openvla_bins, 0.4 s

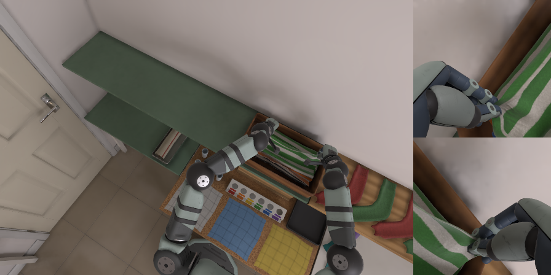R 471 78 992, 0 31 95, 46 -85 28, 0, tips 10 38 105, 18 41 105, 4 41 107, -10 38 102. L 272 -21 1033, 2 34 94, -65 72 -24, 0, tips 15 -33 105, 18 -44 106, 4 -36 104, -11 -38 102. Base. Camera 1431, 6 -42 -91

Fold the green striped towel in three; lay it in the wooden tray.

132 124 136 126 127 129 0 128 128 128 128 128 128 128 128 128 128 128 128 131 125 135 125 125 129 0 128 128 128 128 128 128 128 128 128 128 128 128 128 128 128
